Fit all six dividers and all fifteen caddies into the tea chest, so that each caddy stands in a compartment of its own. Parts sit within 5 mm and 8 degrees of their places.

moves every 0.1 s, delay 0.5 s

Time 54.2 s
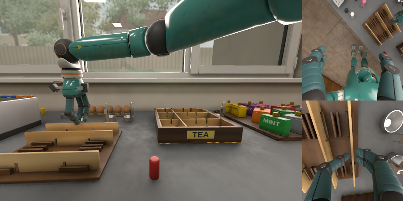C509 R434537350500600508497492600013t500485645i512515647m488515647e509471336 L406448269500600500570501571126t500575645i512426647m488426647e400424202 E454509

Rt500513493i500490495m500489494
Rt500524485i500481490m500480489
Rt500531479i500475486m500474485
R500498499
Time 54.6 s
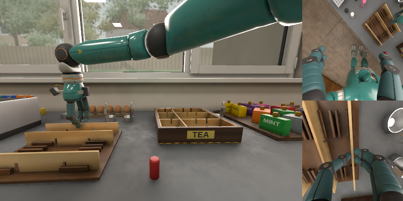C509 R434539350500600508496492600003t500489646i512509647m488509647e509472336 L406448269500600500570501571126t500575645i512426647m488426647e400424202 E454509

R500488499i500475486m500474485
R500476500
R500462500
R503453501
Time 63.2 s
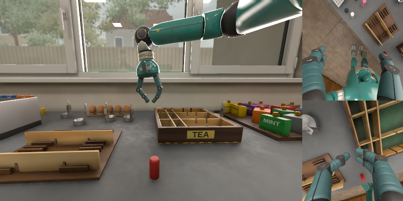C509 R499518362511599498595489472012t500485645i512514647m488515647e564455341 L406448269500600499570501571126t500575645i512426647m488426647e400424203 E454509

R472499485500519501500
R472499486500519500500
R472500486500519500500
R472500486500519500500
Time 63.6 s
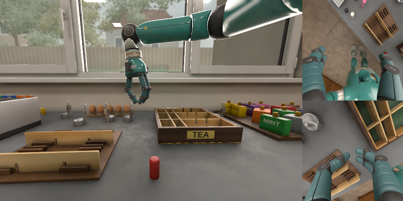C509 R487518356509599494584489447012t500485645i512514647m488515647e555456343 L406448269500600500570501571126t500575645i512426647m488426647e400424202 E454509

R472500486500519501500
R472500485500519501500e477497497
R472500485501519500500
R472500486501519500500
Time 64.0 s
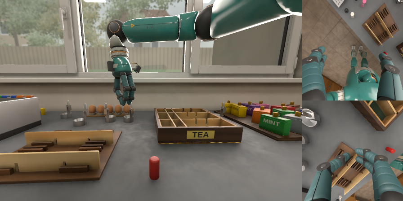C509 R475518349507599493565490425012t500485645i512514647m488515647e545457344 L406448269500600500570501571126t500575645i512426647m488426647e400424202 E454509

R472500486500519501500
R472501486500518501500
R471505485500516500500
R472511485500513500500
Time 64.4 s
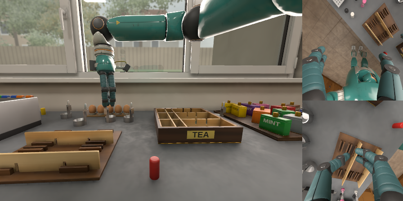C509 R462518343504600491542490410012t500485645i512514647m488515647e535457343 L406448269500600500570501571126t500575645i512426647m488426647e400424202 E454509

R480517489500507500500
R491520496
R498514499
R500505500500500501500
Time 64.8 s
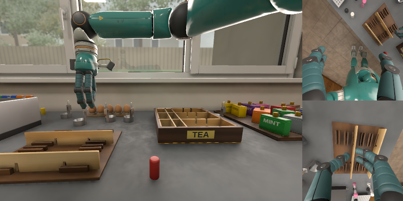C509 R450518337501600491516491402012t500485645i512514647m488515647e524457341 L406448269500600500570501571126t500575645i512426647m488426647e400424202 E454509

hold
hold
hold
hold
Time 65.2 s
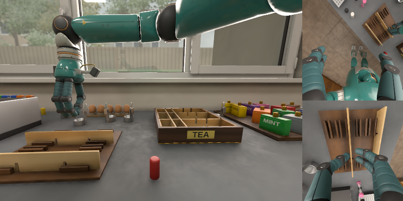C509 R442525333501600491504491400012t500485645i512514647m488515647e516461339 L406448269500600500570501571126t500575645i512426647m488426647e400424203 E454509

hold
R498510500
R495520501
R494524502
R495522502
R498520500
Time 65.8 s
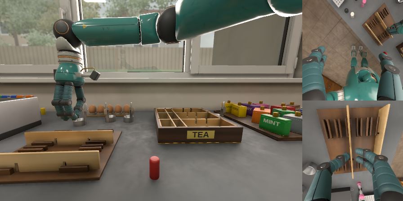C509 R442526333500600491504491400012t500485645i512514647m488515647e516461339 L406448269500600500570501571126t500575645i512426647m488426647e400424202 E454509

R499515500t500504500i500496500m500495500
R500508501i500495500m500494500
R500503500t500504501i500495500m500494500
Rt500504501i500495500m500494500
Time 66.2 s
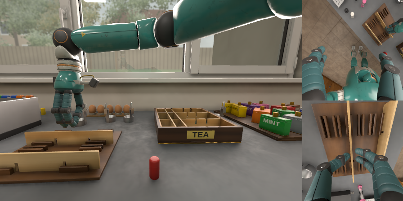C509 R440532333500600491504491400012t500485645i512514647m488515647e514465339 L406448269500600500570501571126t500575645i512426647m488426647e400424202 E454509

R500500500t500505500i500495500m500494499
R500500501500501500500t500502499i500499499m500498499
Rt500513493i500490495m500489495
Rt500525485i500482490m500480489
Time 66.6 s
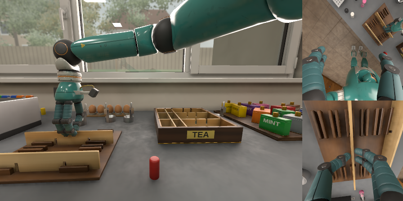C509 R439539333500600491504491400007t500488645i512512647m488511647e513468338 L406448269500600500570501571126t500575645i512426647m488426647e400424202 E454509

Rt500532479i500476487m500474485
R500498500t500530480
R500488500i500476487
R500476499
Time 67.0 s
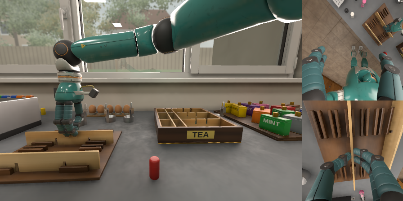C509 R439539333500600491503491400002t500489647i512509647m488508648e513468339 L406448269500600500570501571126t500575645i512426647m488426647e400424203 E454509

R501463500
R503454501
R511451503
R521454507500499500500
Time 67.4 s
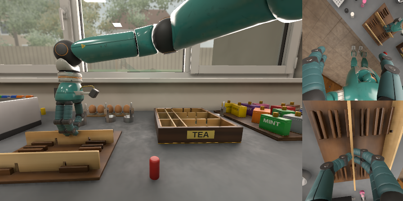C509 R439539333500600491503491400000t500492645i512507646m488507647e513468339 L406448269500600500570501571126t500575645i512426647m488426647e400424203 E454509

R534469513500495500500e532481507
R543484517500490499500
R545495517500486499500
R542500516500483499500
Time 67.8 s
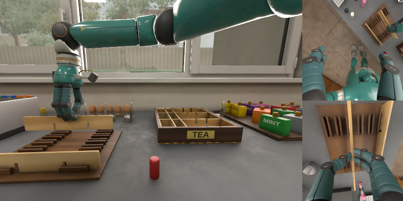C509 R440525333500600491503491400000t500492645i512507646m488507647e515461338 L406448269500600500570501571126t500575645i512426647m488426647e400424202 E454509

R539500515500481499500
R539500515500481499500
R539500515500481499500
R539500515500481499500
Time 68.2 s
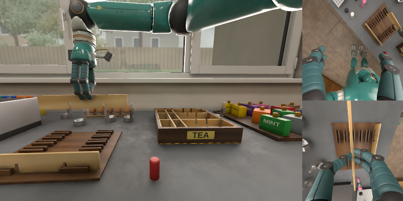C509 R453511338500600492510492401000t500492645i512507646m488507647e528454341 L406449269500600500570500571126t500575645i512426647m488426647e400424202 E454509

R539500514500481499500
R539500514500481499500
R538500515501481500500
R539500515501480500500
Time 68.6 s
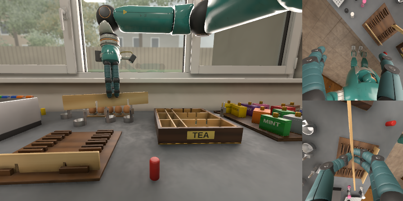C509 R471511345504600492536492407000t500492645i512507646m488507647e544454343 L406449269500600500570500571126t500575645i512426647m488426647e400424202 E454509

R539500515500480499500
R539500515500481499500
R539500514501481499500
R539500514501481500500
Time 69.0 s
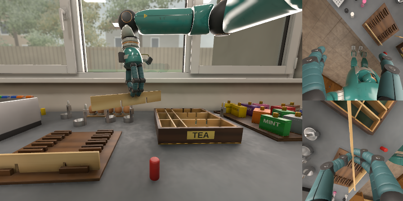C509 R488511351507600494560491421000t500492645i512507646m488507647e558454342 L406449269500600500570500571126t500575645i512426647m488426647e400424202 E454509

R539500515500481500500
R539500515500481499500
R539500515501480499500
R539500514501481500500
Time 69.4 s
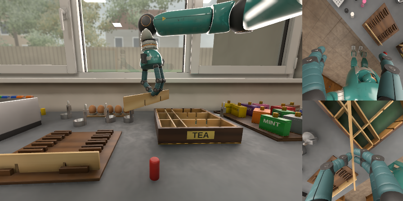C509 R505511357508600497580491441000t500492645i512507646m488507647e572453338 L406449269500600500570500571126t500575645i512426647m488426647e400424202 E454509

R540500515501481500500
R540502515501482500500
R535511513501486500500
R526521510500492500500
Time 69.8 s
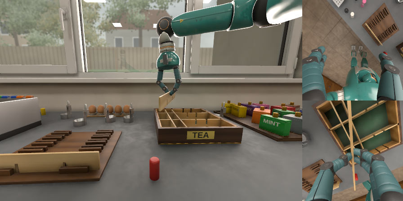C509 R522511364509600500594491466000t500492645i512507646m488507647e584451332 L406449269500600500570500571126t500575645i512426647m488426647e400424202 E454509

R515526506500496500500t500529482m500474485
R506523503
R501514501
hold
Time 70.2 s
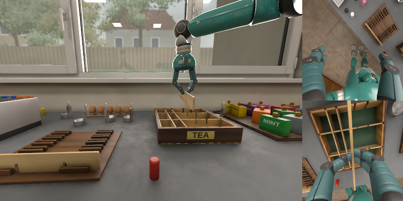C509 R539511370509600504599491493000t500492645i512507646m488507647e594448324 L406449269500600500570500571126t500575645i512426647m488426647e400424202 E454509

hold
R500500500
hold
hold
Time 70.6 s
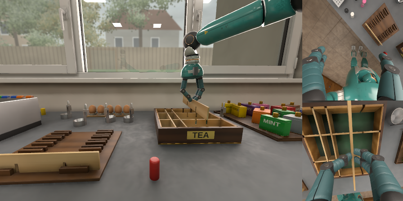C509 R547520373508600504600492501000t500492645i512507646m488507647e597448322 L406449269500600500570501571126t500575645i512426647m488426647e400424202 E454509

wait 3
R500504500499500499500
R500507500499500498500
R500508500
R500507500
R500506500
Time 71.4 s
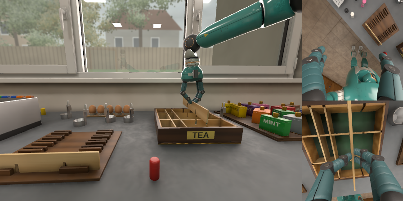C509 R547522373508600505600491501000t500492645i512507646m488507647e597448322 L406449269500600500570501571126t500575645i512426647m488426647e400424202 E454509

R500505500
R500505499
R500504498
R500504499499500500500
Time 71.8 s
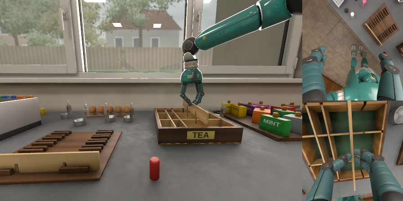C509 R547525373510599504599490501000t500492645i512507646m488507647e596449323 L406449269500600500570501571126t500575645i512426647m488426647e400424202 E454509

R500504501497500500500
R500507501497500500500
R500509501498500500500
R500510501
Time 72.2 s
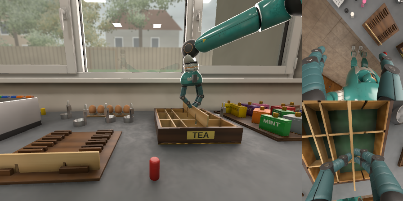C509 R547527373510599504599490501000t500492645i512507646m488507647e596449323 L406449269500600500570501571126t500575645i512426647m488426647e400424202 E454509

R500513500499500500500
R500516499
R500516500
R500514500
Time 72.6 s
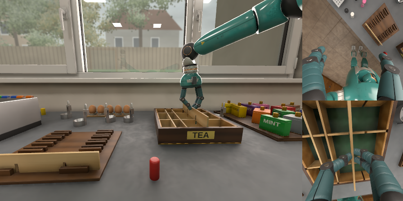C509 R547529373510599501599490501000t500492645i512507646m488507646e595450324 L406449269500600500570501571126t500575645i512426647m488426647e400424202 E454509

R500510500t500522487i500482491m500479489
R500506499t500508496i500493497m500493497
Rt500499500i500501500m500501500
R500500500t500498500i500502500m500502500
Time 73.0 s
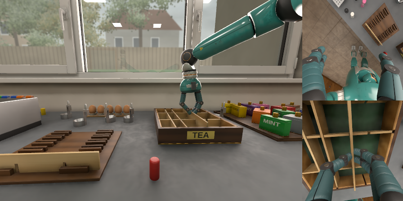C509 R547535373510599499599490501000t500492645i512507646m488507646e593451326 L406449269500600500570501571126t500575645i512426647m488426647e400424202 E454509

Rt500497500i500503500m500503500
Rt500497500i500504500m500504500
Rt500496500i500504500m500505500
hold
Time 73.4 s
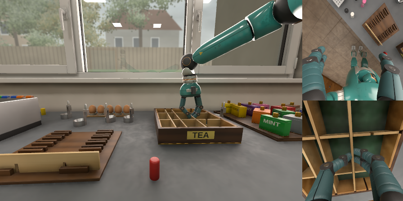C509 R547539373510599499599490501001t500490645i512508646m488508647e592452327 L406449269500600500570501571126t500575645i512426647m488426647e400424202 E454509

Rm500502500
Ri500501500
hold
hold
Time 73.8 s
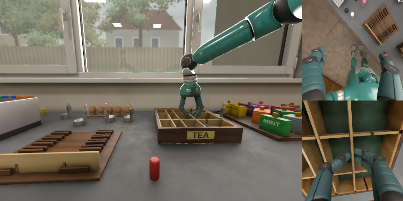C509 R547539373510599499599490501007t500487645i512512646m488512647e592452327 L406449269500600500570501571126t500575645i512426647m488426647e400424202 E454509

R500488500
R499475499
R495463496
R489457492
R476464484500502500500
R464477477500505500500
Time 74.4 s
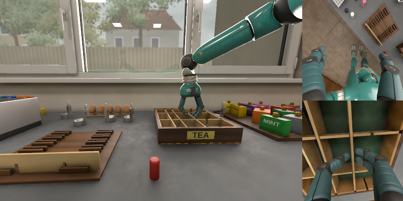C509 R547539373510599499599490501012t500485645i512514646m488514647e592452327 L406449269500600500570501571126t500575645i512426647m488426647e400424202 E454509

R459490473499511499500
R459497473499516499500
R459500474500519500500
R461500475500520501500
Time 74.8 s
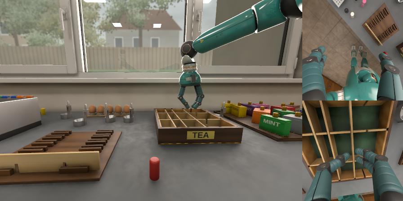C509 R545525372510599500599490501012t500485645i512514646m488514647e594449324 L406449269500600500570501571126t500575645i512426647m488426647e400424202 E454509

R462500475500520501500e476504514
R462500475500519500500
R461499475500520500500
R462500475499520500500
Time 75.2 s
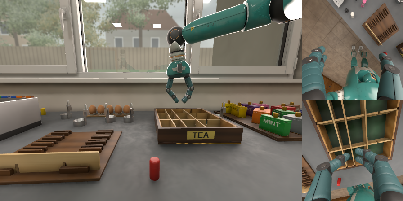C509 R528518361511599498598489486012t500485645i512514646m488514647e589451329 L406449269500600500570501571126t500575645i512426647m488426647e400424202 E454509

R462500475500520501500
R463500475500520501500
R462500475500520500500
R462500476500520500500e464503508
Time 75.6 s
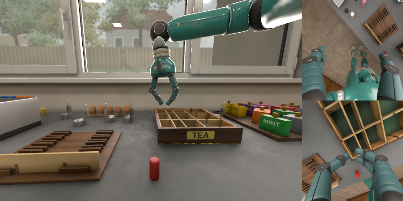C509 R511518350509600496591490459012t500485645i512514646m488514647e579453335 L406449269500600500570501571126t500575645i512426647m488426647e400424202 E454509

R462500476500520500500e462500505
R462499475500520500500
R462499475500519501500
R462502475500519501500
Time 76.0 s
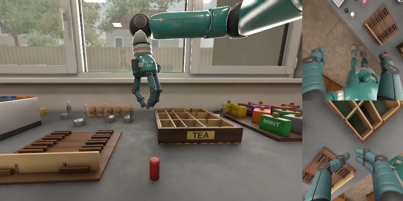C509 R495518339507600494575491434012t500485645i512514646m488514647e566457341 L406449269500600500570501571126t500575645i512426647m488426647e400424202 E454509

R462500476500520500500
R462499475500520500500
R462500474500520500500
R461501474500519501500
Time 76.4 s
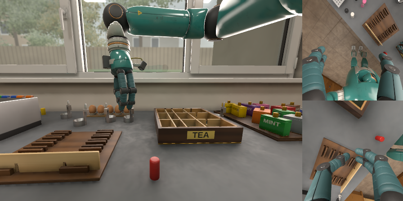C509 R478518329505600492553491415012t500485645i512514646m488514647e550457343 L406448269500600500570501571126t500575645i512426647m488426647e400424202 E454509

R463505476500515501500
R468511480500510500500e467503489
R479518487
R490521494
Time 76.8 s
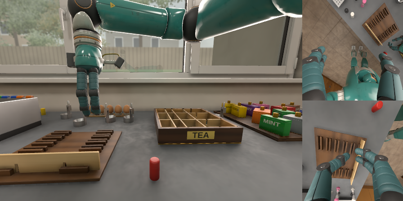C509 R462518318503600491526491404012t500485645i512514646m488514647e532459343 L406449269500600499570501571126t500575645i512426647m488426647e400424202 E454509

R498515498
R500506500
hold
hold
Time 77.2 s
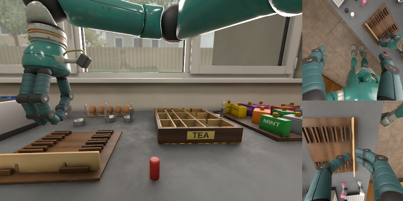C509 R445521307501600491504491400012t500485645i512514646m488514647e514461338 L406449269500600499570501571126t500575645i512426647m488426647e400424202 E454509

R500500500
hold
hold
R497509499
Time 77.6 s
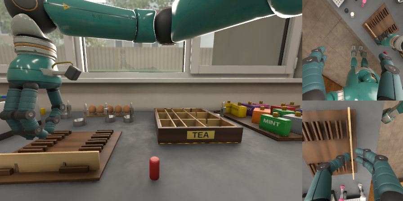C509 R443526306500600491504491400012t500485645i512514646m488514647e513463338 L406448269500600500570501571126t500575645i512426647m488426647e400424202 E454509

R493518499
R492523500500501500500
R494521500
R497518500
R499514499t500503500i500496500m500495499
R500508500t500504500
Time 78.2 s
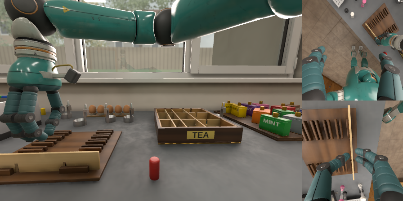C509 R442530306500600491504491400012t500485645i512514646m488514647e512465337 L406448269500600500570501571126t500575645i512426647m488426647e400424202 E454509

R500504500t500504500i500496500m500495500
Rt500504500i500495500m500496500
Rt500504500m500496500
Rt500499500i500495500m500499500
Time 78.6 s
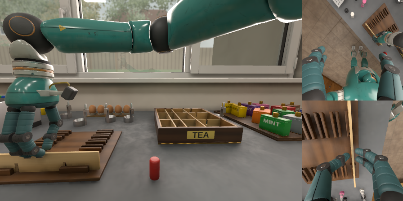C509 R440537306500600491503491400012t500485645i512514646m488514647e510468337 L406448269500600500570501571126t500575645i512426647m488426647e400424202 E454509

Rt500505497i500496498m500495498
Rt500518490i500487493m500486493
Rt500529482i500479488m500478488
R500498500t500530481i500477487m500477487
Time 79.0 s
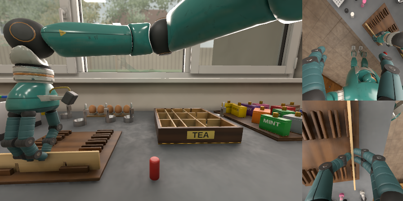C509 R440539306500600491503491400003t500489645i512509647m488509647e510470337 L406448269500600500570501571126t500575645i512426647m488426647e400424202 E454509

R500489500
R500477500t500528482
R500465500
R502456501
